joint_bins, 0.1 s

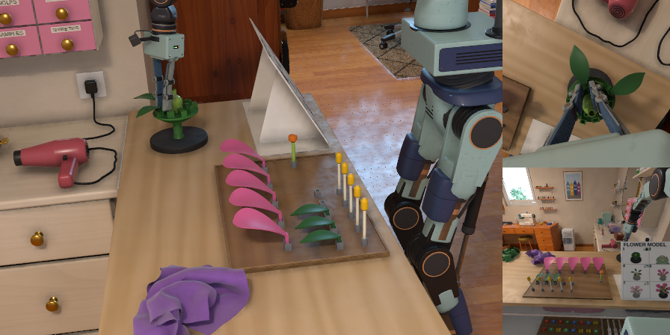R joints 3 73 -14 39 22 63 -56, 751 -62 912, 12 9 -99, 66 -75 2, 17. Torso joints 438. Base. Camera 650 1708 1527, -6 -90 -42, -99 10 -7

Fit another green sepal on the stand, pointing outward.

128 127 128 128 128 128 128 42 128 128 128 128
